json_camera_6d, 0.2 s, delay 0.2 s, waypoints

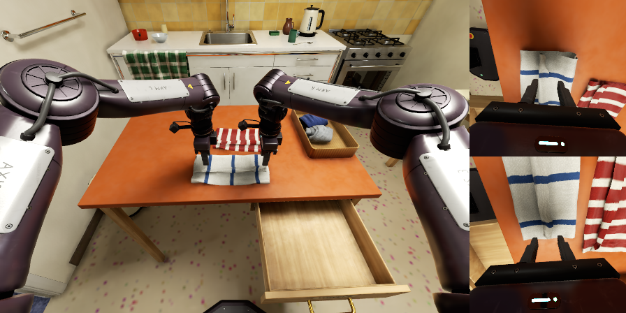R 111 5 686, 0 69 73, 0 -73 69, 40. L -105 4 687, 0 69 72, 0 -72 69, 39. Base. Head 0 46. Camera 1411, 0 -69 -72
{"right": {"position": [0.111, 0.005, 0.686], "rotation": [-1.000, -0.001, 0.000, 0.001, -0.726, 0.688], "gripper": 0.040}, "left": {"position": [-0.105, 0.004, 0.687], "rotation": [-1.000, -0.002, 0.001, 0.003, -0.722, 0.692], "gripper": 0.039}, "base": [0.000, 0.000, 0.000], "head": [0.000, 0.800]}

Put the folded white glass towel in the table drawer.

{"right": {"position": [0.111, 0.005, 0.686], "rotation": [-1.000, 0.000, 0.000, 0.000, -0.734, 0.679], "gripper": 0.040}, "left": {"position": [-0.106, 0.004, 0.688], "rotation": [-1.000, 0.003, -0.003, -0.004, -0.718, 0.696], "gripper": 0.039}, "base": [0.049, 0.000, -0.001], "head": [0.000, 0.800]}
